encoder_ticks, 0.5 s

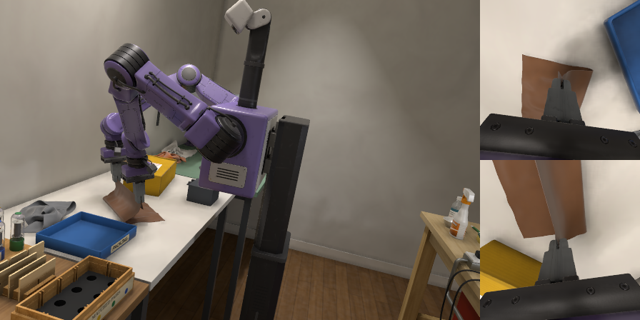R joints 120 2 30 83 -20 -66 103, 522 -105 91, -10 -11 -99, 68 72 -15, 2. L joints 125 14 42 119 -45 -45 40, 357 38 88, -12 -13 -99, 68 72 -17, 2. Torso joints 765. Base. Camera -146 1205 554, 15 -96 -22, -97 -19 17
3418,2072,2385,2992,1824,1298,3222,2,3471,2207,2528,3399,1531,1537,2503,2,765,0,0,2048

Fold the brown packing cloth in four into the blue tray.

3392,2056,2337,3018,1839,1239,3243,3,3361,2207,2558,3377,1527,1595,2466,3,765,0,0,2048
